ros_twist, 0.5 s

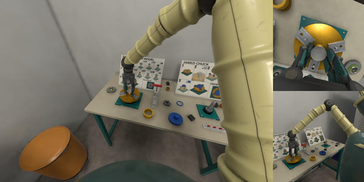R 710 80 97, 0 0 -100, 21 98 0, 45. Base. Camera 136 3 567, 77 3 -64, 3 -100 0

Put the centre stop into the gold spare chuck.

twist: {linear: {x: 0.000, y: -0.001, z: -0.016}, angular: {x: 0.00, y: 0.00, z: 0.00}}
gripper: {position: 0.035}
cmd_vel: {linear: {x: 0.000, y: 0.000}, angular: {z: 0.000}}
